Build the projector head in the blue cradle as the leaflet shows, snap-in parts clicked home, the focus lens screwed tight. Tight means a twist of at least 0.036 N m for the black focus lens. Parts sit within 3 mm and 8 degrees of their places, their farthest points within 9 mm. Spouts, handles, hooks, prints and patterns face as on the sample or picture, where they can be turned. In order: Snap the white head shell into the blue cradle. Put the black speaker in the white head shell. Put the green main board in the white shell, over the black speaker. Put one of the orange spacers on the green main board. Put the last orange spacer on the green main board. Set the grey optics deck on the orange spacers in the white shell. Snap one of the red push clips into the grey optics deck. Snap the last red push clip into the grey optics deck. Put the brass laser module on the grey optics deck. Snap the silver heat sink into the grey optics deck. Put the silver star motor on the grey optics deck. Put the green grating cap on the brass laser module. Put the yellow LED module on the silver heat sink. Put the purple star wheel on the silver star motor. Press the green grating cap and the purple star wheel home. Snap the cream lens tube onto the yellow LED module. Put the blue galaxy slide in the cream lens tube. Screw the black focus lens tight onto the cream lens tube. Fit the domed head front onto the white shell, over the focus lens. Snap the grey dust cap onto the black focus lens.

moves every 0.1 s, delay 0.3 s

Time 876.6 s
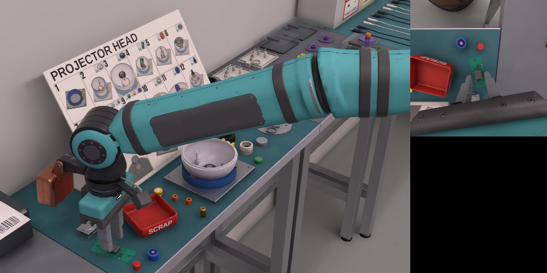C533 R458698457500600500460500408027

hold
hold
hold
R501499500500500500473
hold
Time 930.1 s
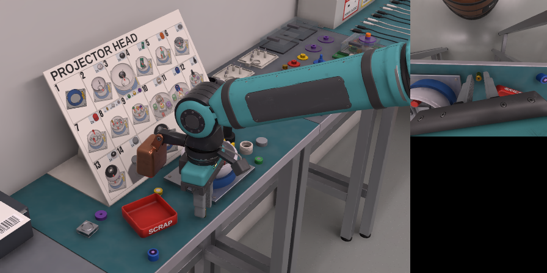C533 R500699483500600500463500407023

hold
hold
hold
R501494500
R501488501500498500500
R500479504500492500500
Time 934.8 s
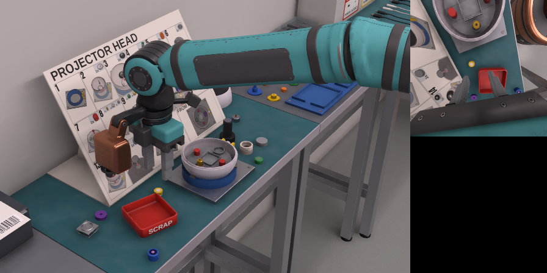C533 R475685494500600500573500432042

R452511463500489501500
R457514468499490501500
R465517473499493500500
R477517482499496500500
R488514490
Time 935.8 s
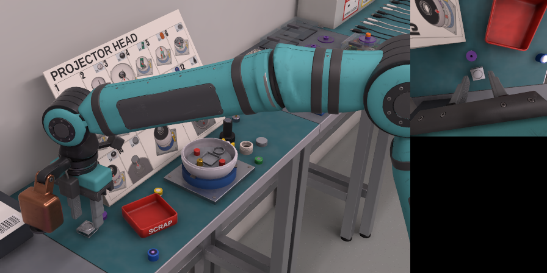C533 R444696472500600500586500449042

hold
hold
hold
R502498501
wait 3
R500503500
R499508500
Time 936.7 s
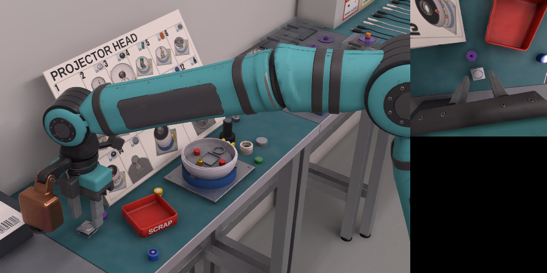C533 R444696472500600500586500449042

R499512500
R500512500
R501508500
R502504500
hold
hold
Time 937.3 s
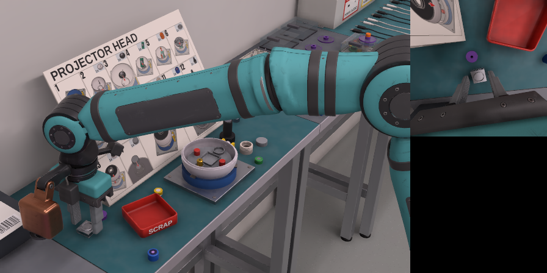C533 R443700472500600500586500449042

hold
R501499500500500500460
R501499500500500500460
R501499500500500500462
hold
R501495500
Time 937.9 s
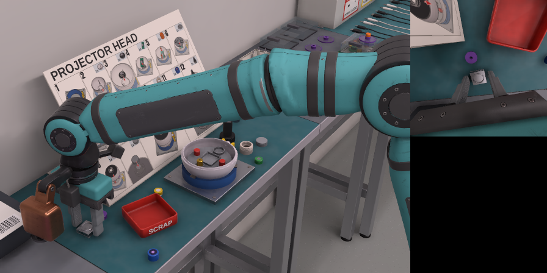C533 R443701472500600500586500449039

R502490501
R507482505
R517477513
R530474522500501500500
R542475531500502500500
R549479537500503500500
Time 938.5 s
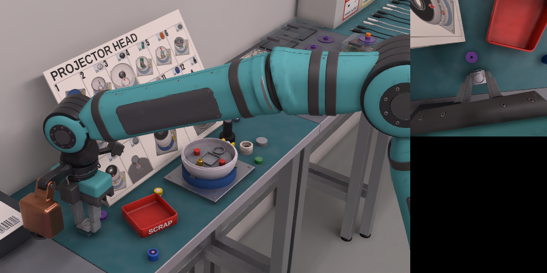C533 R444699472500600500586500449030

R552481540500503500500
R553484541500504500500
R553484541
R553484541501503499500
R553484541501503499500
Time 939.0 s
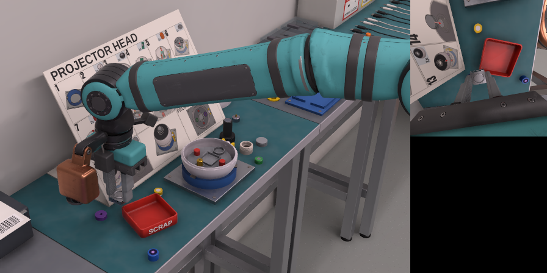C533 R461689485500600500585500447030

R553485541501504499500
R553485541
R551489539500503500500
R547494536
R537501528501502500500
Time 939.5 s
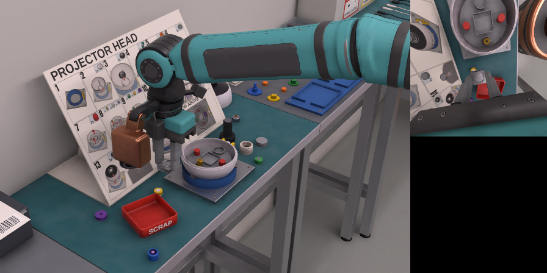C533 R484683502500600500582500443030

R524506518501501499500
R512508509
hold
hold
R501499499
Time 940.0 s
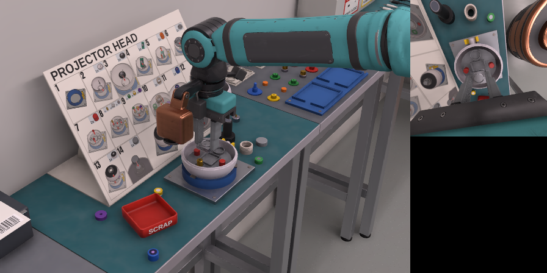C533 R502681516499600500580500440030

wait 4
R500499499
hold
hold
hold
R501504500
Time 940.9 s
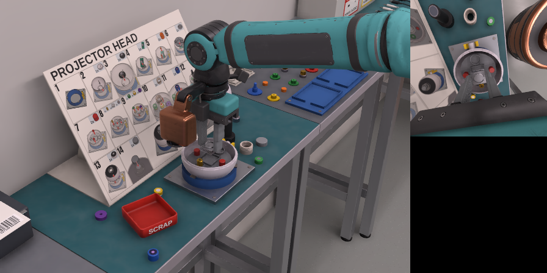C533 R503683517500600500580500440030

R501509500
R501513500
R501514500
R501512499
R500509499
hold
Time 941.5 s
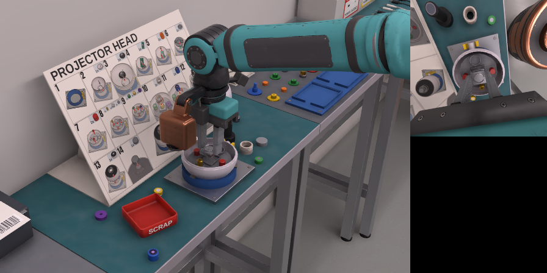C533 R503686517500600500580500440030

R501501500
hold
hold
hold
R501500499500500500510
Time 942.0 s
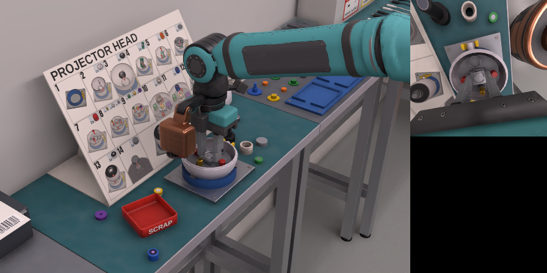C533 R503690517500600500580500440030

R501500499500500500504
R501499499
R501495499
R501491499
R501489499
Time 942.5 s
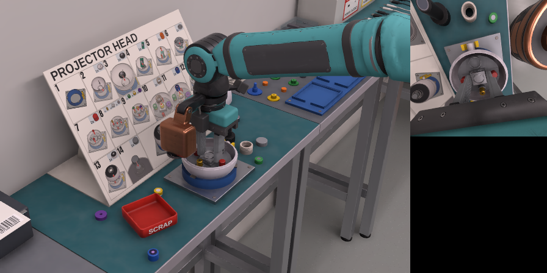C533 R503690517500600500580500440033

R501491499500500500479
hold
R500499500
R500502500
R500504500
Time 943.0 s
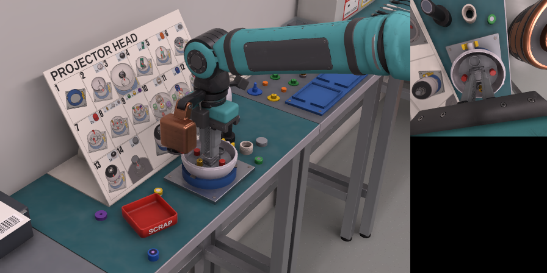C533 R503687517500600500580500440012

R501507500
R501509500
R501513499
R501516499
R500516499
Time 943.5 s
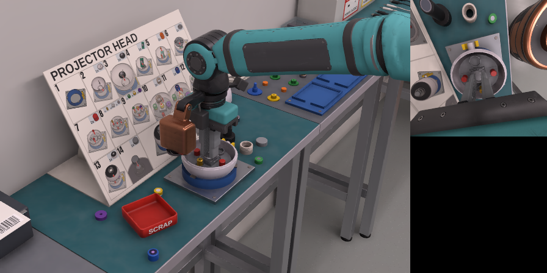C533 R503688517500600500580500440012

R500515499
R501509499
R501503499
R501502499
hold
R501502499
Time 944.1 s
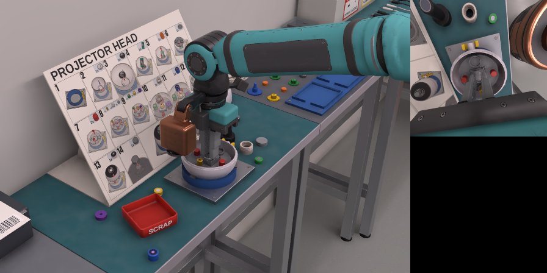C533 R503688517500600500580500440012

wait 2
R501496500
R502490503
R504485513
R508483526500499501518
R513487543500498500500
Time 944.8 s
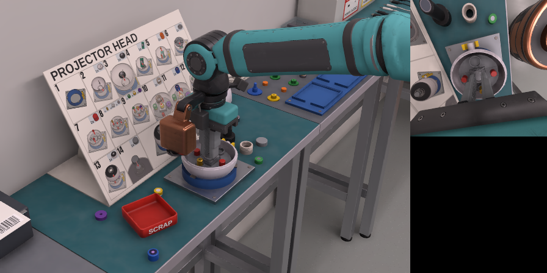C533 R503688517500600500580500440012

R516492555500496500500
R518497563500496500500
R519501566500495500500
R520503566501496500500
R520504566501495500500
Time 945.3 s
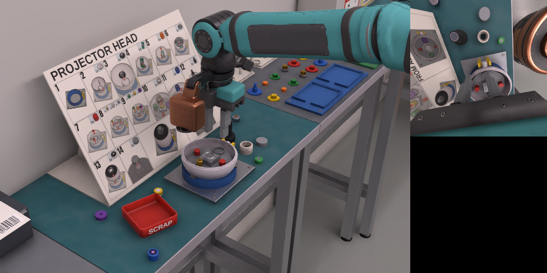C533 R507683533500600500582500443030

R519506563501496500500
R518510560501496500500
R515517552501497499500
R512521542501497499500
R507522526
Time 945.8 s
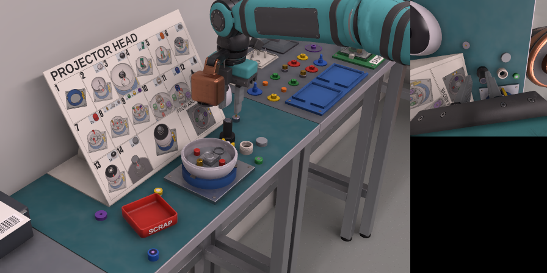C533 R516685561499600499586500448030

R504518513
R502510504
R501504500
hold
hold
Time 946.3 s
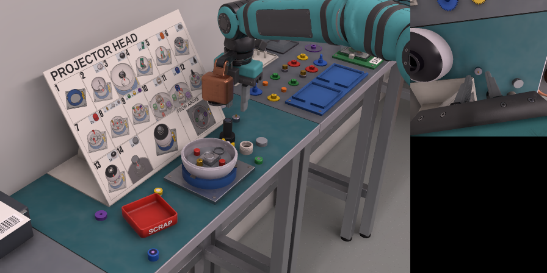C533 R520694576500600500587500451030

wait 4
R499498499
hold
hold
hold
R501502499
R501506499
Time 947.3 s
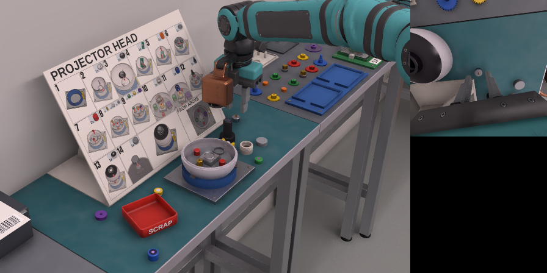C533 R520694576500600500587500451030

R501511499
R500513499
R500512499
R500510499
R500506499
hold
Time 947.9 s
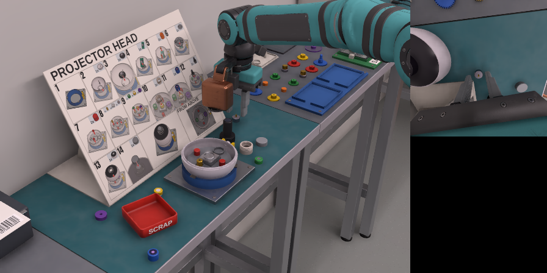C533 R520698576500600500587500451030

hold
hold
R500499499500500500470
hold
hold
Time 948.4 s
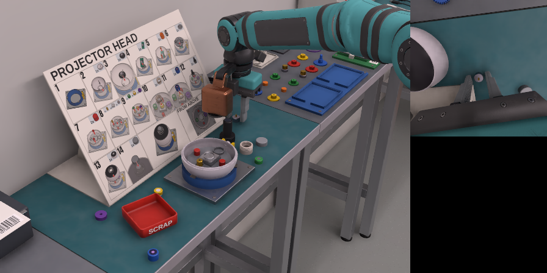C533 R520701576500600500587500451030

hold
R501496499
R501491499
R500482497
R499473494500499500500
R498467488
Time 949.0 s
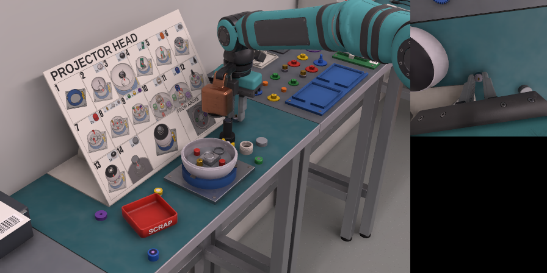C533 R520701576500600500587500451018

R497466482500498500500
R495469475500498500500
R493473468500497500500
R492477460500497500500
R490482452500496500500
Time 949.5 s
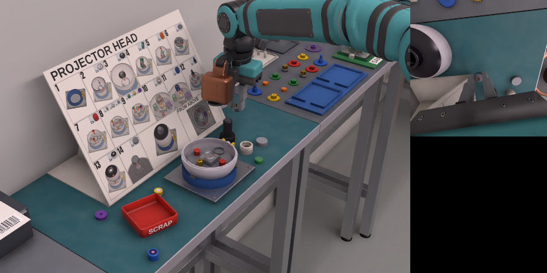C533 R520690573500600500588500452018

R489485446500496500500
R488489442500496500500
R488492440499496501500
R488494439499496501500
R488497442499496501500
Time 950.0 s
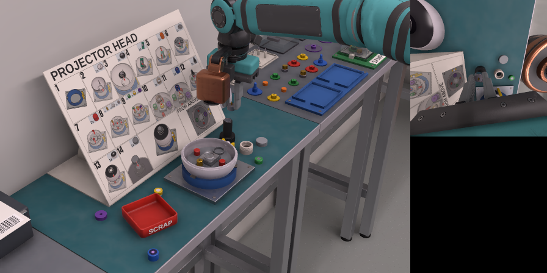C533 R515681555500600501590500457018

R489502448500497500500
R492507460500498500500
R496510475
R499508488
R500505495
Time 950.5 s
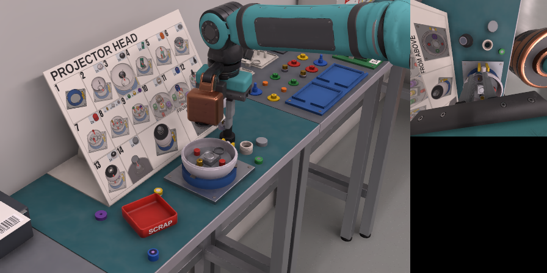C533 R510679530500600501592500462018

hold
hold
hold
hold
hold
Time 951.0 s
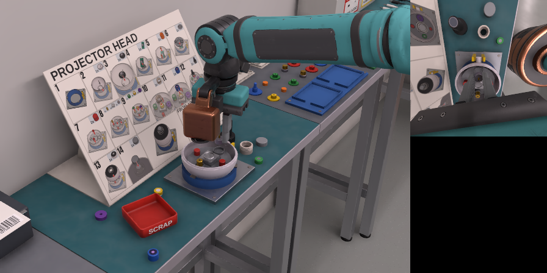C533 R508683524500600500593500462018

R501499500
R501499501
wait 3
R501504499
R500509499
R500513499
R500513499
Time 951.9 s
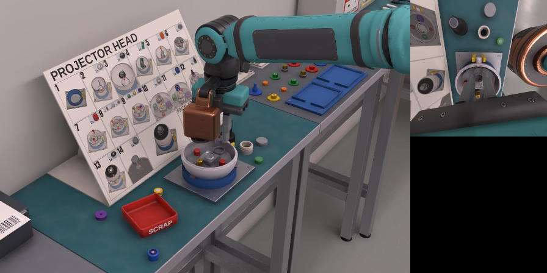C533 R508683524500600500593500462018

R501511499
R501509499
R501505500
hold
hold
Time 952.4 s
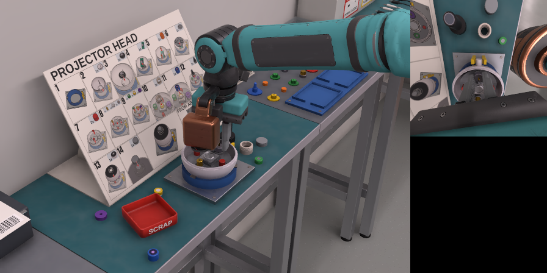C533 R508689524500600500593500462018

R501499499
hold
R501499499500500500512
hold
hold
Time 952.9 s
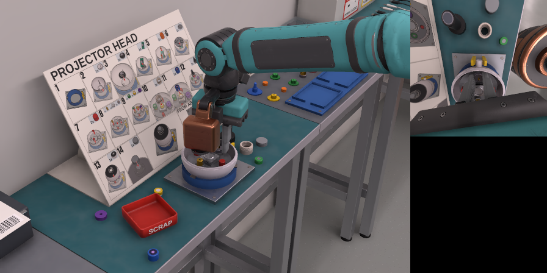C533 R508690524500600500593500462018

hold
R500498500
R500493500
R502486500
R508479501
R517477504
R533481510
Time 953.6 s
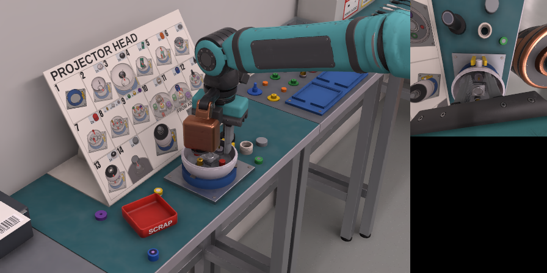C533 R508689524500600500593500462030

R546491514
R548504515
R542515513
R531528509
R522535506
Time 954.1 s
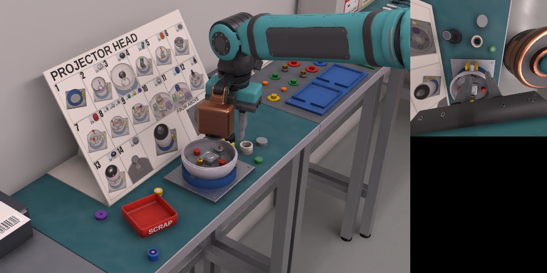C533 R517682527500600500593500462030

R513533503
R506525501
R502513499
hold
hold
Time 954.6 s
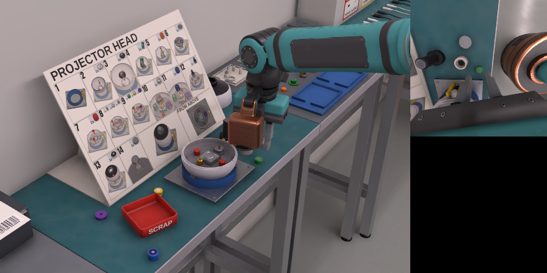C533 R531693531500600500593500462030

hold
R501503500
R501508500
R501512500
R501512499
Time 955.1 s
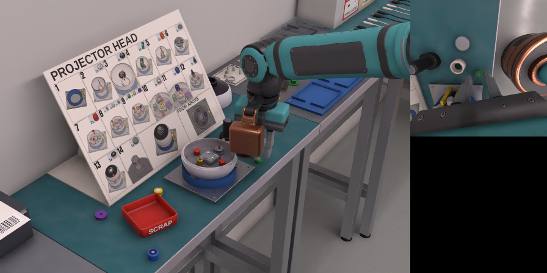C533 R531697531500600500593500462030

R501508499
R500504499
hold
hold
R501499499500500500470
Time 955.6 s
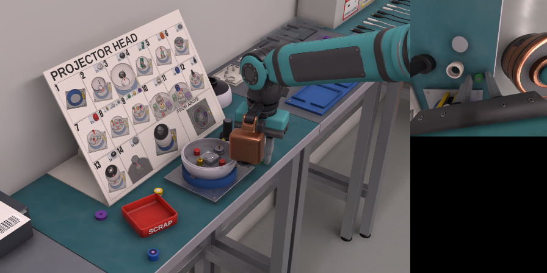C533 R531702531500600500593500462030

hold
hold
hold
R500495500
R500490499
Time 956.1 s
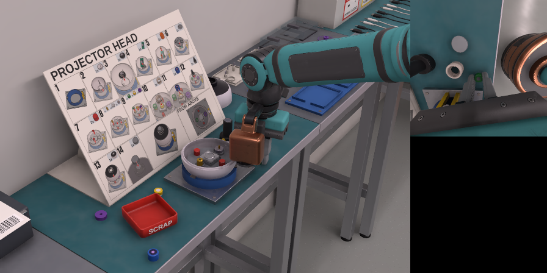C533 R531702531500600500593500462018

R498480498500501500500
R496469496500503500500
R490460493500505500500
R482457488500507500500
R473461481500508500500
R464466476500509500500
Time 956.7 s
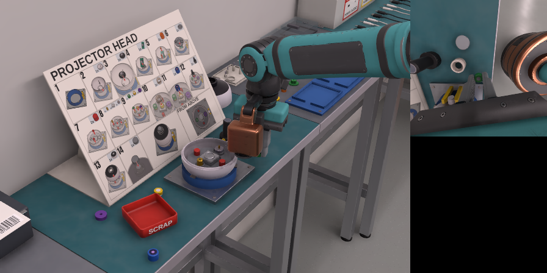C533 R530695530500600500592500461018

R457472471500509501500
R451477468500510501500
R449484466500510501500
R452491468500509500500
R462499474499507500500
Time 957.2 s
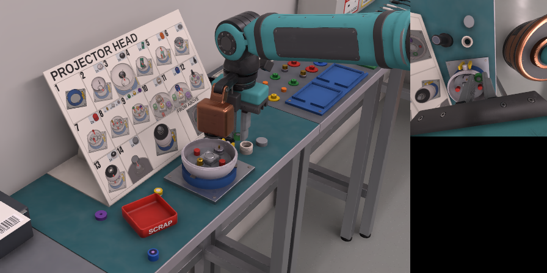C533 R516679521500600500586500449018

R476505484
R488508492
hold
R500502499500500501500
hold
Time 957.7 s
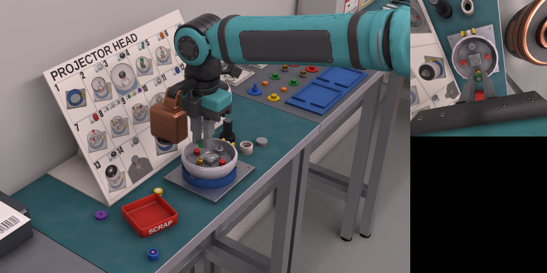C533 R499678511501600500580499440018

hold
hold
R500505499
R500510499
R500516499
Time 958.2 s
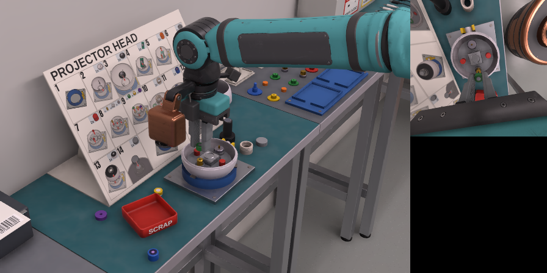C533 R498679510500600500580500440018

R501516500
R501515500
R501511500
R501507499
hold
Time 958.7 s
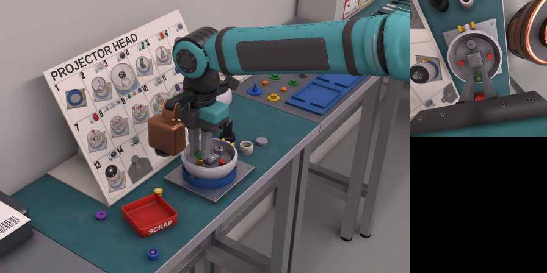C533 R498684510500600500580500440018

hold
hold
R500498500500500500510
R500498500500500500506
hold
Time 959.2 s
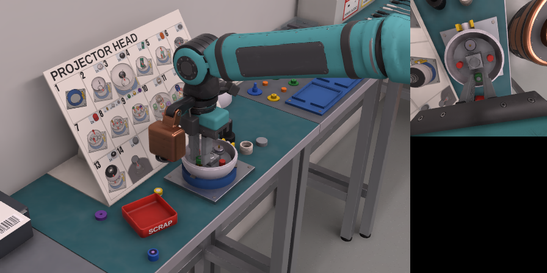C533 R498687510500600500580500440018

R501494500
R500489499
R495485497
R487485493500498500504
R474493488500496500500
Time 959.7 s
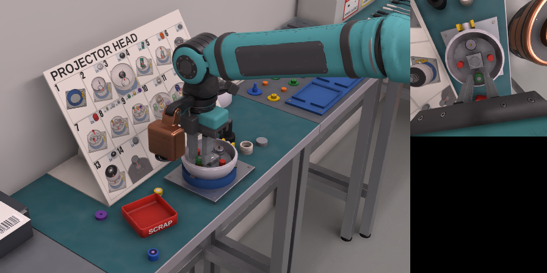C533 R498686510500600500580500440024

R463502483500494500500
R458513481500494500500
R460520482500493500500
R468526486500494500500
R477529490500495501500
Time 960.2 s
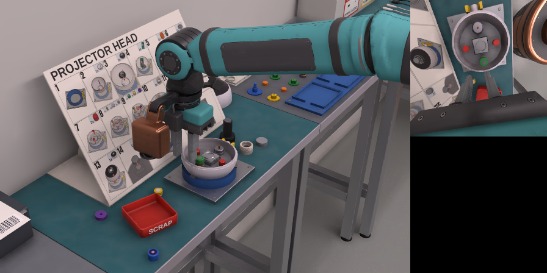C533 R488683506500600500583500444028

R488526494500497501500
R495519497500498501500
R499510499
hold
hold
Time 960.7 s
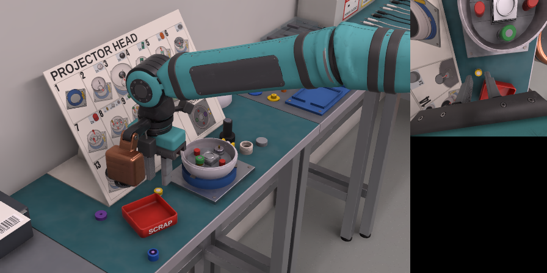C533 R476695501500600500587500450028

hold
R502503500
R502507500
R501511500
R501510500
R501507500
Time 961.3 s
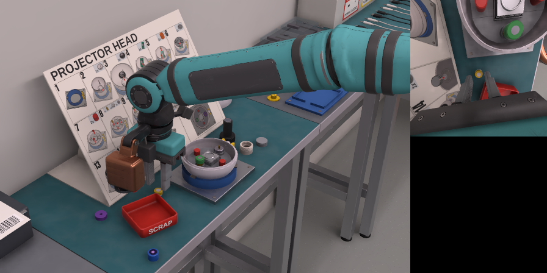C533 R476698501500600500587500451028

R501503499
hold
hold
R501499500500500500472
hold
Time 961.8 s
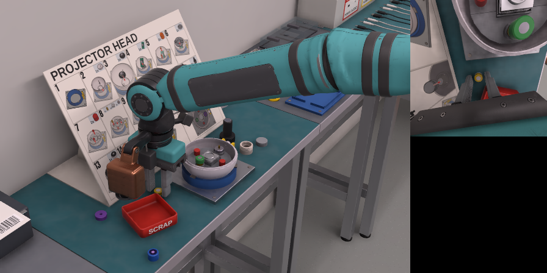C533 R476701501500600500587500451028

hold
hold
R501496500
R501491500
R502481501500499500500
R504470502500498500500
